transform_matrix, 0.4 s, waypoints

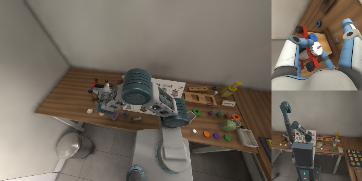R 405 480 125, 65 38 -66, -72 2 -70, 32, tips 0 -24 155, 97 0 155, 0 27 157, -98 0 156. Base. Head 10 55. Camera 10 174 763, 56 10 -82, 17 -98 0
matrix: 0.251 -0.718 0.650 0.405 -0.924 0.022 0.381 0.480 -0.287 -0.696 -0.658 0.125; gripper: 0.032; thumb: 0.000 -0.024 0.155; index: 0.097 0.000 0.155; middle: 0.000 0.027 0.157; ring: -0.098 0.000 0.156
base: 0.000 0.000 0.000
head: 0.175 0.961

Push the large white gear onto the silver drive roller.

matrix: 0.254 -0.721 0.645 0.405 -0.921 0.023 0.388 0.476 -0.294 -0.693 -0.658 0.125; gripper: 0.017; thumb: 0.000 0.005 0.138; index: 0.098 0.000 0.155; middle: 0.000 -0.021 0.120
base: 0.000 0.000 0.001
